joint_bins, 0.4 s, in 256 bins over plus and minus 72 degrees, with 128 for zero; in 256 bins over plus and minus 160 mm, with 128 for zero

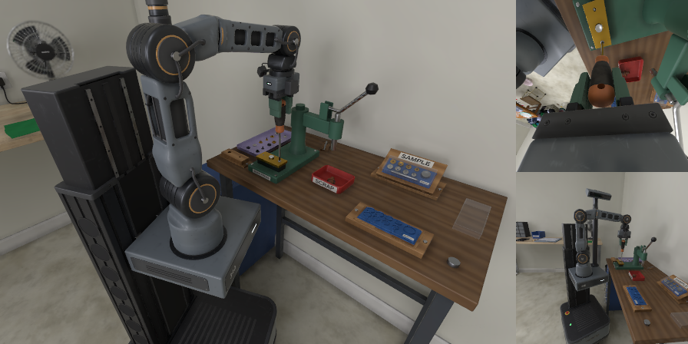R joints -63 -8 106 0 82 -89, 212 292 1068, 0 0 -100, 48 88 0, 33. Torso joints 385. Base. Camera 400 -472 1345, -27 80 -53, 95 32 -1

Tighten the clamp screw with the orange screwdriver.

129 129 127 128 127 216 0 128 128 128 128
